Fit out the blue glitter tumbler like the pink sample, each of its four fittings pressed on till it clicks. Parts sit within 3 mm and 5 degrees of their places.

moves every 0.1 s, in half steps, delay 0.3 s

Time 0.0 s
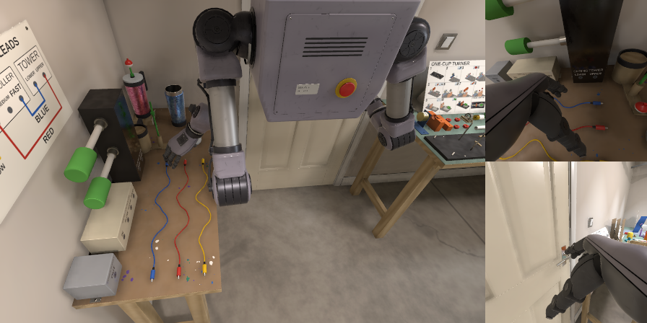C544 R637617537485572567583473548096t515488623i526605624m505606625r484606622l460602603e636627421 L447666435492592538584486553096t515512623i526395624m505394625r484394622l460398603e499620353

hold
B500500503
B498501511
B496501523
B495502535
B494503545
B492503554
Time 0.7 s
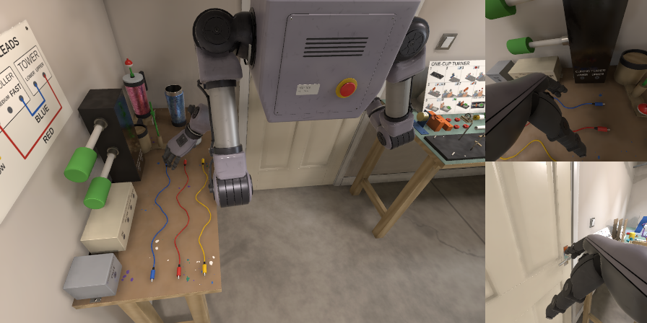C544 R635617538484572567583473549096t515488623i526605624m505606625r484606622l460602603e636627422 L446666433491592538583486554096t515512623i526395624m505394625r484394622l460398603e499620352

B490503563
B490503569
B489504575
B489504577
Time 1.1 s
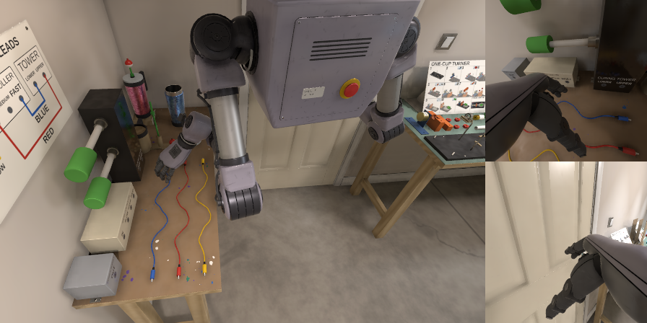C544 R616617546476573564576473559096t515488623i526605624m505606625r484606622l460602603e631627430 L442666418487592536576486564096t515512623i526395624m505394625r484394622l460398603e505620344

B488504579
B488504580
B488504577
B489504575
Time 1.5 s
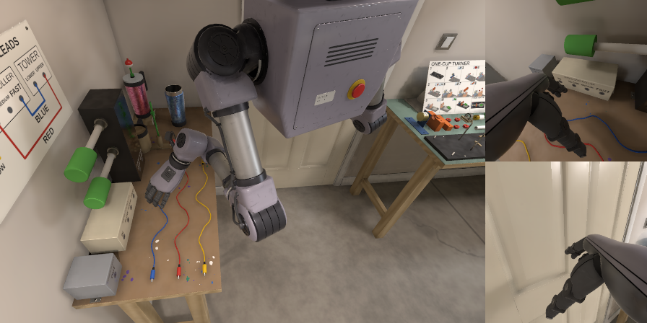C544 R576618553461573557559473576096t515488623i526605624m505606625r484606622l460602603e621627443 L439666386478592532558486581096t515512623i526395624m505394625r484394622l460398603e517620331

B490504568
B491503563
B492503553
B494502543
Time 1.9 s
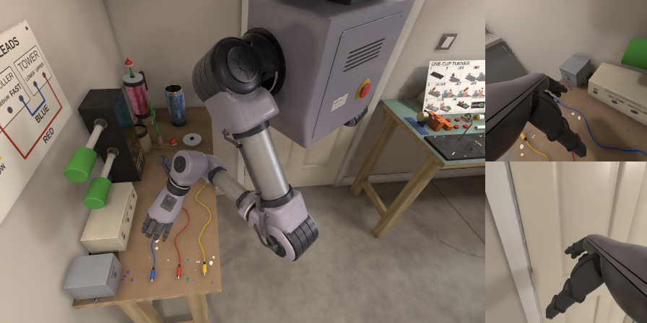C544 R540618551449573546540473587096t515488623i526605624m505606625r484606622l460602603e608627454 L444666357472592526538486591096t515512623i526395624m505394625r484394622l460398603e532620321

B495502534
B497501523
B498501511
B501500508
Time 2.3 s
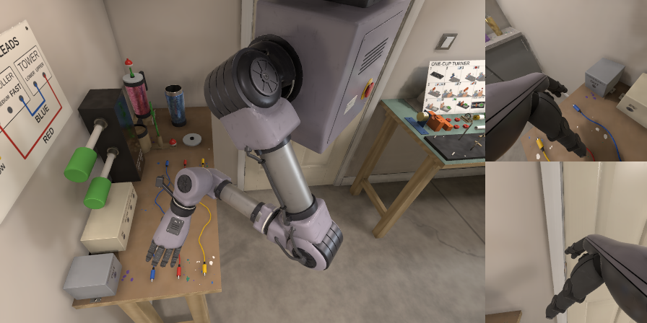C544 R518618546443573539528473592096t515488623i526605624m505606625r484606622l460602603e597627460 L450666340468592522525486596096t515512623i526395624m505394625r484394622l460398603e544620317

B504498517
B508496533
B512494547
B515493559
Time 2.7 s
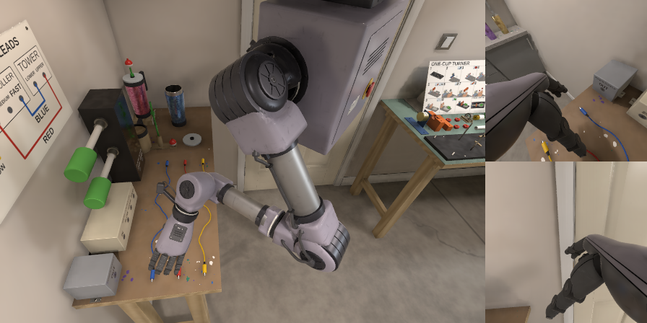C544 R509618543441573535523473594096t515488623i526605624m505606625r484606622l460602603e594627462 L453666335467592520519486597096t515512623i526395624m505394625r484394622l460398603e548620316

B517492568
B518492572
B518492571
B518493570
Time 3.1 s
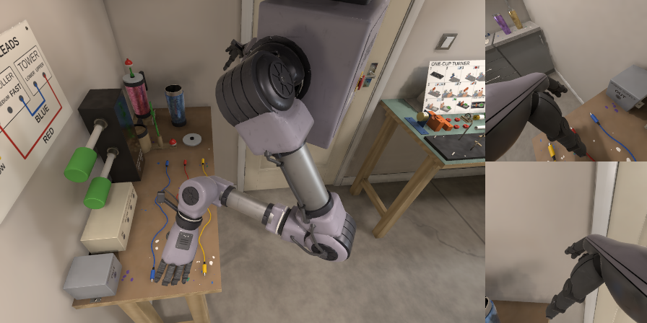C544 R483617541436573526509473596096t515488623i526605624m505606625r484606622l460602603e581627472 L458666326464592515505486599096t515512623i526395624m505394625r484394622l460398603e553620321

B515493560
B512494550
B509496537
B505498522
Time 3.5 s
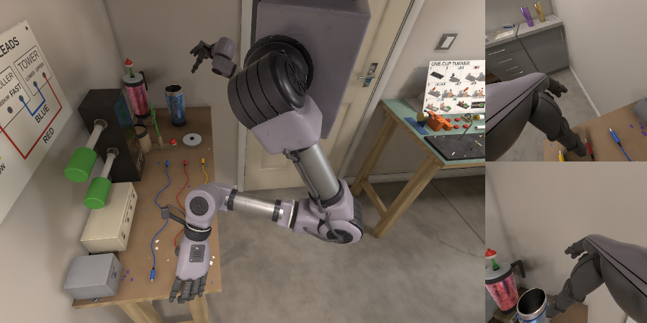C544 R446617531432573513489473595096t515488623i526605624m505606625r484606622l460602603e556627484 L466666316462592507484486598096t515512623i526395624m505394625r484394622l460398603e562620331

hold
hold
hold
hold
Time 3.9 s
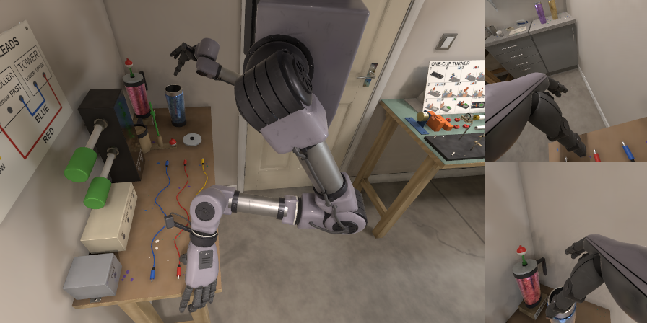C544 R431617524431573506480473594096t515488623i526605624m505606625r484606622l460602603e542627488 L471666312461592504475486596096t515512623i526395624m505394625r484394622l460398603e565620337

hold
R498502498502496500500
R493504495506490497500
R489506495508484497500
R487506495510480497500
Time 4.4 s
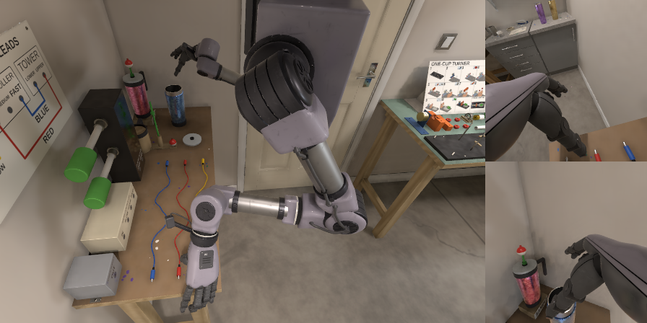C544 R431617524431573506479473594096t515488623i526605624m505606625r484606622l460602603e542627488 L471666312462592504475486596096t515512623i526395624m505394625r484394622l460398603e565620337

R485508496511476495500
R481506494513470494500
R479504496513466494500
R478504498513466494500
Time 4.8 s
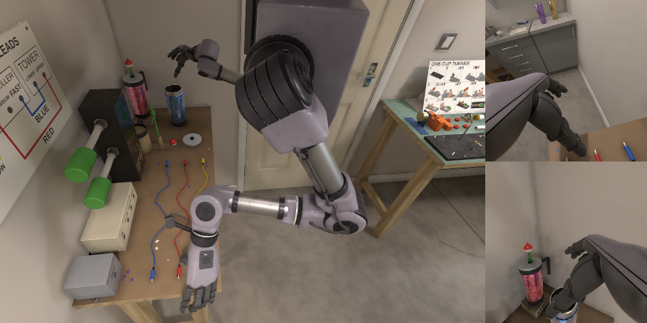C544 R429619523433574503469468590096t515488623i526605624m505606625r484606622l460602603e544626490 L471666312462592504475486596096t515512623i526395624m505394625r484394622l460398603e565620337

R477504496512466497500
R477504496512466497500
R477506496511464495500
R477504494512464497500
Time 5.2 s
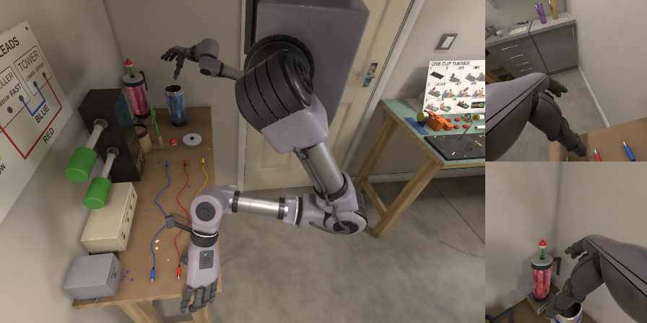C544 R425620522436577495448462576096t515488623i526605624m505606625r484606622l460602603e545622497 L471666312462592504475486596096t515512623i526395624m505394625r484394622l460398603e565620337

R477504494512464497500
R477504494512464497500
R477504494512466497500
R479508492512466499500
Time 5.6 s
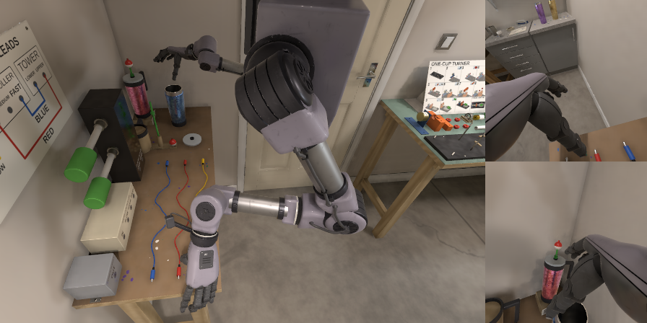C544 R420621520441580486429458556096t515488623i526605624m505606625r484606622l460602603e544617504 L471666312462592504475486596096t515512623i526395624m505394625r484394622l460398603e565620337

R477510488514466498500
R477508488516464498500
R476510487516466498500
R476510487518466498500
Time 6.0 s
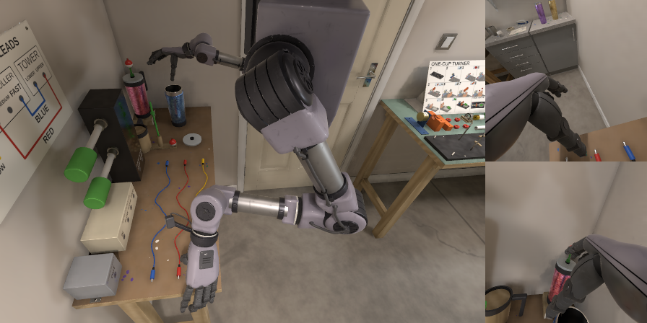C544 R416623519448583479416456532096t515488623i526605624m505606625r484606622l460602603e540613509 L471666312462592504475486596096t515512623i526395624m505394625r484394622l460398603e565620337

R478512484518468498500
R478512482518468498500
R478516480520468500500
R476516479522470500500
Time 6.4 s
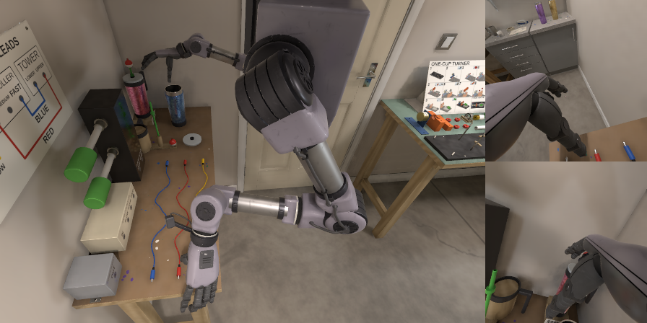C544 R411625516455586477411454504096t515488623i526605624m505606625r484606622l460602603e532612510 L471666312462592503475486596096t515512623i526395624m505394625r484394622l460398603e565620337

R477518476522470498500
R477518474522470498500
R479522472522470498500
R478524468524470497500
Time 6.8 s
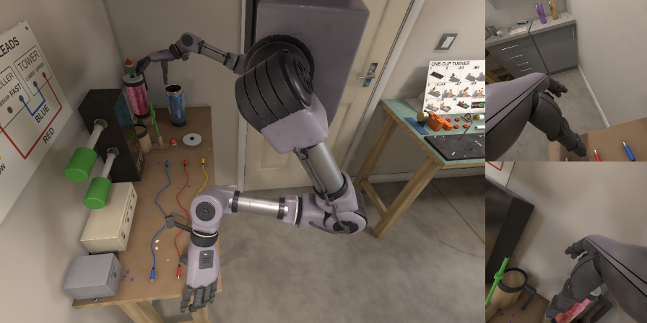C544 R407628512460589479412456480096t515488623i526605624m505606625r484606622l460602603e521614507 L471666312461592503475486596096t515512623i526395624m505394625r484394622l460398603e565620337

R476526466524472495500
R476530464524472495500
R478534460524472495500
R477536456524470495500
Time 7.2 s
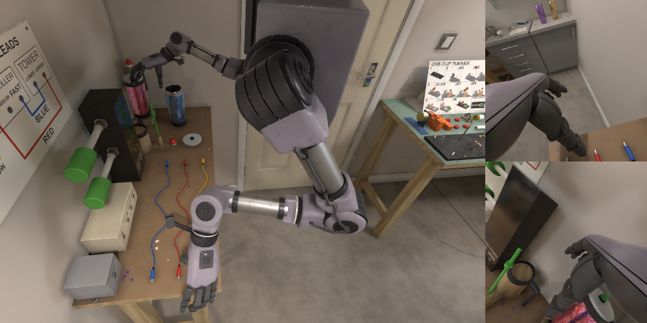C544 R401634506466593487421464451096t515488623i526605624m505606625r484606622l460602603e510615500 L471666312462592503475486596096t515512623i526395624m505394625r484394622l460398603e565620337

R477540452522470496500
R476544448522472496500
R478552446521472494500
R480556444519472494500
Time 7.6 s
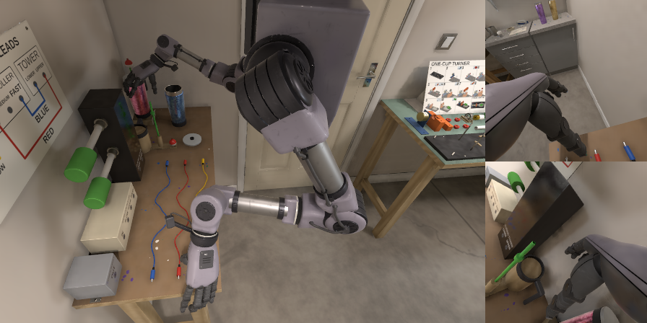C544 R396641498471596496432477430096t515488623i526605624m505606625r484606622l460602603e498616490 L471666312462592503475486596096t515512623i526395624m505394625r484394622l460398603e565620337

R482556448518476496500
R487550457514480496500
R490542467510484497500
R492532479508490497500
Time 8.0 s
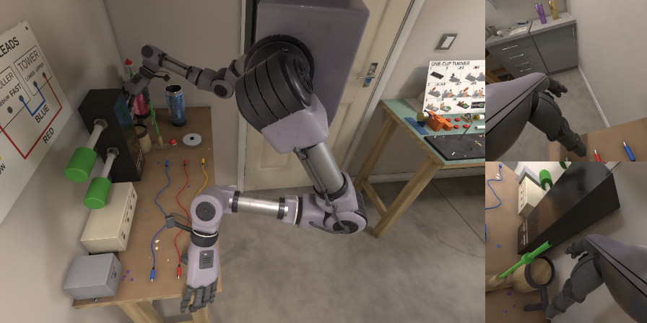C544 R391652487475597505449491414096t515488623i526605624m505606625r484606622l460602603e487615477 L471666312461592503475486596096t515512623i526395624m505394625r484394622l460398603e565620337

R495524489506494497500
R498516496502496500500
hold
R500504500
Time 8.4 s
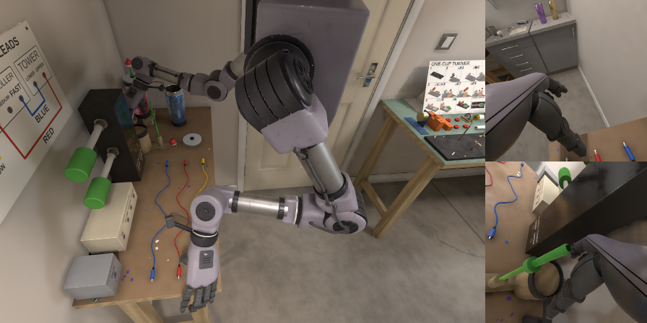C544 R389660480476597510459499409096t515488623i526605624m505606625r484606622l460602603e482613470 L471666312461592503475486596096t515512623i526395624m505394625r484394622l460398603e565620337

hold
R500500500
hold
hold
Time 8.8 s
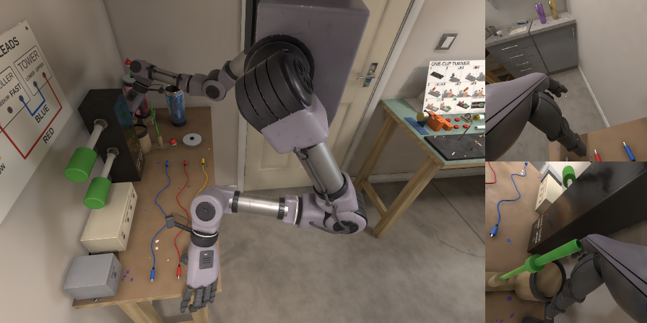C544 R389663480476597510461500408096t515488623i526605624m505606625r484606622l460602603e481613469 L471666312462592504475486596096t515512623i526395624m505394625r484394622l460398603e565620337

hold
Rr500499500
Rr502480500l502492504
Rr504448487l508464505
Rr505438457l512440485
Rr503458448l510447458
Rr501485462l505473455
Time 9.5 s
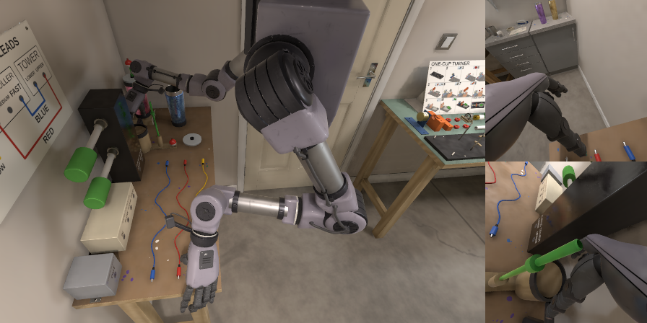C544 R389663479476597510461500408096t515488623i526605624m505606625r484605622l460602603e481613469 L471666312462592504475486596096t515512623i526395624m505394625r484394622l460398603e565620337

Rr500499483l501495473
Rl500501490
R500502500l500500496
R500512498500498500500r500500499l500501497
